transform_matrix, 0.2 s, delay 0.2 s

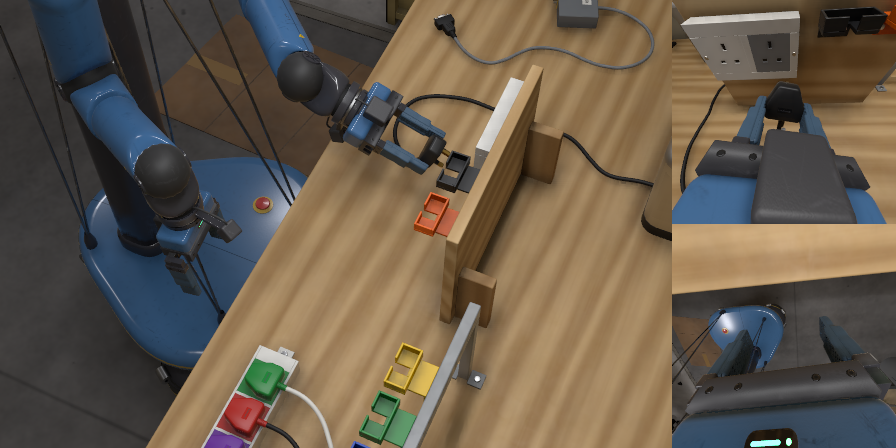R 305 -336 886, 11 3 -99, 9 -100 -2, 94. L 558 -64 969, 94 1 -35, -7 -97 -22, 49. Base. Camera 903 -990 2241, -27 49 -83, 90 43 -4
right matrix: 0.989 0.091 0.113 0.305 0.088 -0.996 0.029 -0.336 0.115 -0.019 -0.993 0.886; gripper: 0.094
left matrix: 0.340 -0.067 0.938 0.558 -0.226 -0.974 0.012 -0.064 0.913 -0.216 -0.346 0.969; gripper: 0.049
base: 0.000 0.000 0.000

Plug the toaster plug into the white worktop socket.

right matrix: 0.989 0.091 0.113 0.305 0.088 -0.996 0.028 -0.336 0.115 -0.018 -0.993 0.887
left matrix: 0.016 0.006 1.000 0.562 -0.064 -0.998 0.007 -0.008 0.998 -0.064 -0.016 0.984; gripper: 0.039
